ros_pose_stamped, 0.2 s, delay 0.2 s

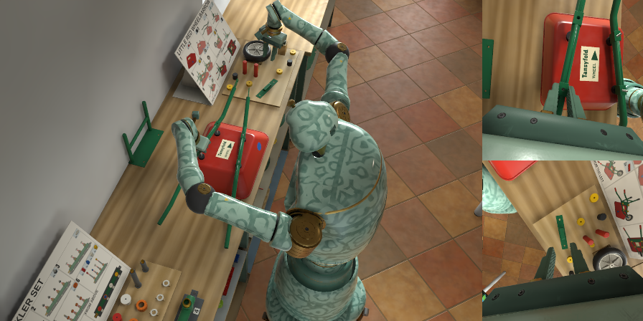R 416 -608 1022, 7 11 -99, 95 -30 3, 29. L 538 -91 973, -6 -40 -91, -99 16 0, 16. Base. Camera 69 920 2391, 17 -57 -80, -96 -30 0
right_pose: {position: {x: 0.4157, y: -0.6076, z: 1.0219}, orientation: {x: -0.805, y: -0.590, z: -0.060, w: 0.025}}
right_gripper: {position: 0.0293}
left_pose: {position: {x: 0.5385, y: -0.0911, z: 0.9732}, orientation: {x: 0.635, y: -0.744, z: 0.134, w: 0.157}}
left_gripper: {position: 0.0165}
base: {forward: 0.0000, left: 0.0000, turn_left: 0.000}

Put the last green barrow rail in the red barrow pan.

right_pose: {position: {x: 0.4144, y: -0.6081, z: 0.9074}, orientation: {x: -0.818, y: -0.573, z: -0.041, w: 0.024}}
left_pose: {position: {x: 0.5386, y: -0.0910, z: 0.9735}, orientation: {x: 0.635, y: -0.744, z: 0.135, w: 0.157}}
left_gripper: {position: 0.0005}
